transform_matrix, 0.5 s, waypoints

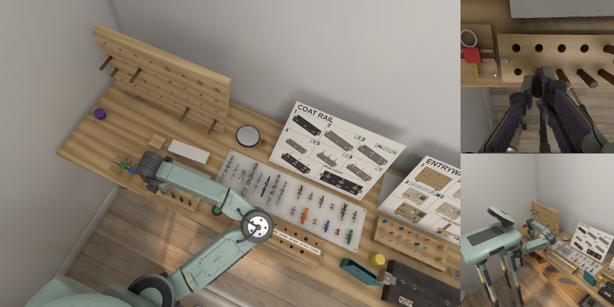R 539 186 83, 1 0 -100, 2 -100 0, 9. Base. Camera 358 -109 1100, 39 12 -92, 43 -90 7
matrix: 1.000 0.016 0.006 0.539 0.016 -1.000 0.000 0.186 0.006 0.000 -1.000 0.083; gripper: 0.009
base: 0.000 0.000 0.000

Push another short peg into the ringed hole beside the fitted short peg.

matrix: 0.955 0.016 0.297 0.592 0.016 -1.000 0.003 0.251 0.297 0.002 -0.955 0.128; gripper: 0.000
